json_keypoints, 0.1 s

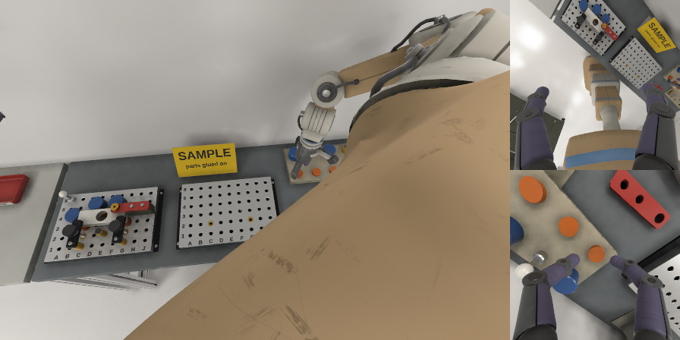R 199 -442 58, 0 0 -100, -4 100 0, 42, tips 0 -30 146, 0 29 146. L 402 77 527, 0 0 -100, 0 -100 0, 126, tips 0 75 146, 0 -74 147. Base. Head -49 60. Camera 59 -53 723, 33 -37 -87, -75 -66 0
{"right": {"points": [199.0, -441.6, 178.0, 199.9, -472.5, 57.9, 197.3, -410.6, 58.0], "thumb": [0.0, -29.6, 146.1], "index": [0.0, 28.9, 146.5]}, "left": {"points": [402.6, 76.5, 647.0, 402.3, 3.8, 526.8, 402.4, 149.9, 527.2], "thumb": [0.0, 74.6, 146.0], "index": [0.0, -74.0, 146.6]}, "base": [0.0, 0.0, 0.000], "head": [-0.852, 1.049]}

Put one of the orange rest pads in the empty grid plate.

{"right": {"points": [198.4, -441.6, 176.0, 199.6, -472.4, 55.9, 196.7, -410.4, 56.0], "thumb": [0.0, -30.4, 146.3], "index": [0.0, 29.0, 147.0]}, "left": {"points": [402.4, 76.3, 647.0, 402.2, 3.5, 526.9, 402.2, 149.6, 527.1]}}
